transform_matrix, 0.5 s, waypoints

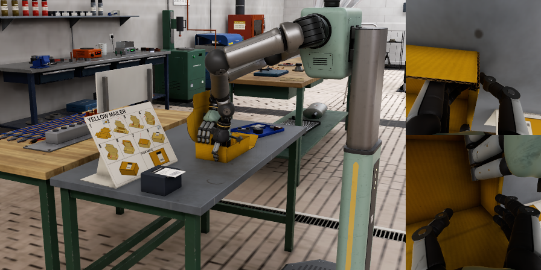R 571 76 74, 1 36 -93, -1 93 36, 80, tips 0 -49 145, 23 49 147, 0 48 147, -23 47 147. L 490 131 21, 19 -5 -98, 0 100 -5, 11, tips 0 16 143, 23 -12 143, 0 -13 146, -23 -13 146. Base. Camera -502 2035 661, 48 -85 -24, -87 -49 0
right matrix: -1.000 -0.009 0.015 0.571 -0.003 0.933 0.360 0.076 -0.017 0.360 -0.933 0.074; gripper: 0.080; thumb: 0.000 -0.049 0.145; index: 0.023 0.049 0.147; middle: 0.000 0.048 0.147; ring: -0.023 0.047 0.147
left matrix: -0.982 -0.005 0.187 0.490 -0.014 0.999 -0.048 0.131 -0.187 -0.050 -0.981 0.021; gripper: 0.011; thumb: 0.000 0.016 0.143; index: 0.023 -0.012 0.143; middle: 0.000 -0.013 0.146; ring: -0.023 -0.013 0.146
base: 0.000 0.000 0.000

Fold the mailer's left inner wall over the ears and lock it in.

right matrix: -1.000 -0.011 0.028 0.571 -0.003 0.960 0.279 0.075 -0.030 0.279 -0.960 0.074; gripper: 0.058; index: 0.023 0.023 0.147; middle: 0.000 0.029 0.146; ring: -0.023 0.048 0.147
left matrix: -0.983 -0.008 0.182 0.492 -0.018 0.998 -0.052 0.131 -0.181 -0.054 -0.982 0.020; index: 0.023 -0.016 0.145; middle: 0.000 -0.012 0.146
